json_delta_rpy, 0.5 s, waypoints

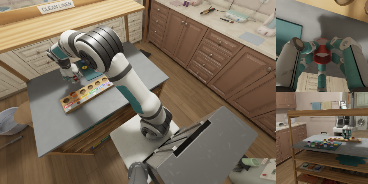R 664 246 82, 23 6 -97, 55 81 18, 34, tips 0 -25 147, 25 -8 146, 15 20 147, -15 21 147, -23 -7 147. Base. Camera -1 148 676, 43 -30 -85, -58 -82 0

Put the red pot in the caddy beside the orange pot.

{"arm": {"position": {"x": -79.7, "y": 95.5, "z": 7.9}, "rotation": {"roll": 0.1, "pitch": 0.4, "yaw": 1.6}, "grip": 0.12, "thumb": {"thumb_x": 0.0, "thumb_y": 7.9, "thumb_z": -3.0}, "index": {"index_x": -9.0, "index_y": 2.1, "index_z": -3.9}, "middle": {"middle_x": -7.0, "middle_y": -9.0, "middle_z": -5.0}, "ring": {"ring_x": 6.1, "ring_y": -8.9, "ring_z": -4.0}, "little": {"little_x": 9.9, "little_y": 3.2, "little_z": -5.0}}}
